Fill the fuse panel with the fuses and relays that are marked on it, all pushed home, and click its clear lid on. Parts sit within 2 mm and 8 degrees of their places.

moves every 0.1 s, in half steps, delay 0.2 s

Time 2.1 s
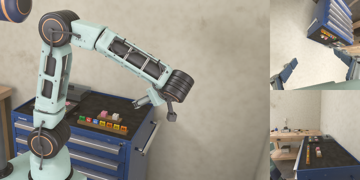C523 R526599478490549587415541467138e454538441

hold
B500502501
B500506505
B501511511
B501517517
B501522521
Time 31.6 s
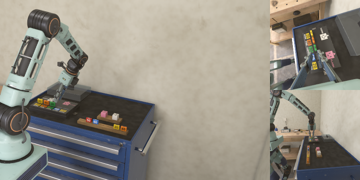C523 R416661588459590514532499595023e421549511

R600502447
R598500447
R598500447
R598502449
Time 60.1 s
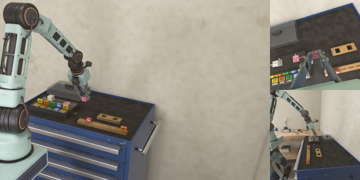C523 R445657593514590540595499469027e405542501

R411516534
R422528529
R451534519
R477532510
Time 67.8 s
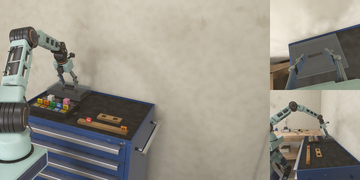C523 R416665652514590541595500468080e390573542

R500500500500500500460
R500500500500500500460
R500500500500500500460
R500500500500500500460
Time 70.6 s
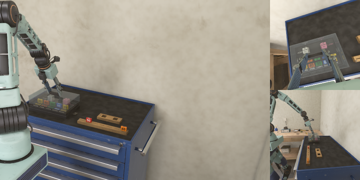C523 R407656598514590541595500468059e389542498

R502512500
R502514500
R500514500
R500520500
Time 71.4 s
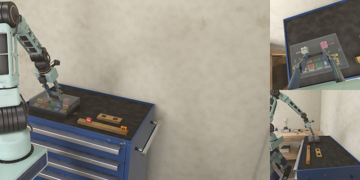C523 R407661598514590541595500468059e388543501

R502534500
R502516500
R502500500e500500498
R502496500e498500498
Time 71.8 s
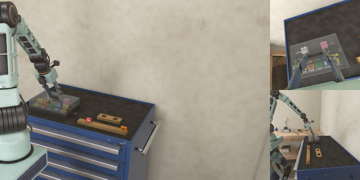C523 R406661598514589543595500468059e388543502

Re498500502
hold
hold
R502498500498500500521
hold
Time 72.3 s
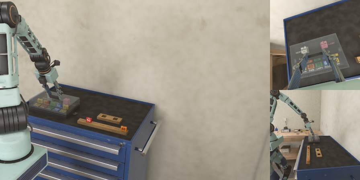C523 R407661598514590541595500468059e388543501

hold
R498498500500500500520
R498488500
R498474498
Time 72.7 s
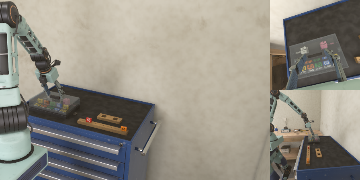C523 R407661598514590541595500468081e388543501

R500452500
R500434500
R500428500
R500434498
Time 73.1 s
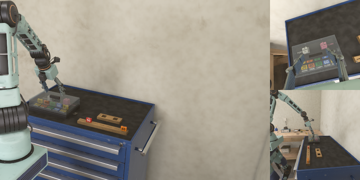C523 R407655598514590541595500468090e389542498

R500450500
R500470500
R500486502
hold
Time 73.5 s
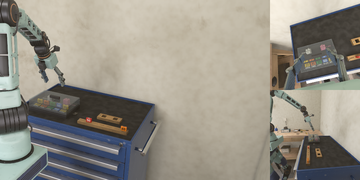C523 R407641598514590541595500468090e392540491

hold
hold
hold
hold
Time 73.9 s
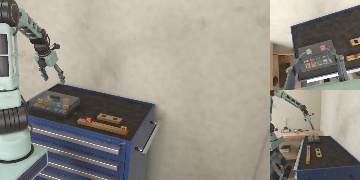C523 R407639598514590541595500468090e393539490

hold
hold
hold
hold
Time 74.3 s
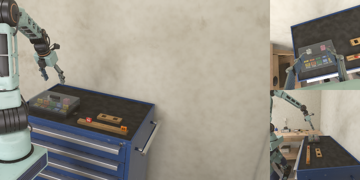C523 R407639598514590541595500468090e393539490

hold
hold
hold
hold
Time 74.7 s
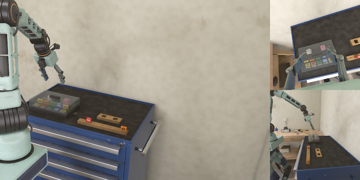C523 R407639598514590541595500468090e393539490

done
